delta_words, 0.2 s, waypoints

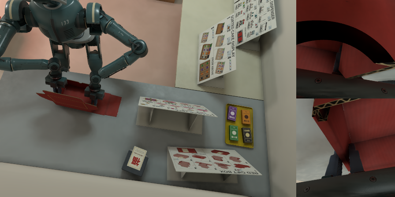R -457 1258 487, -10 85 -51, 98 0 -20, 14. L -238 1293 428, -11 82 -56, 98 1 -19, 2. Base. Camera 1313, 7 93 35, 100 -8 0

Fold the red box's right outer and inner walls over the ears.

R left 3 up 1 tipaway 0 close 7 L down 7 tipaway 0 close 2 B500500500
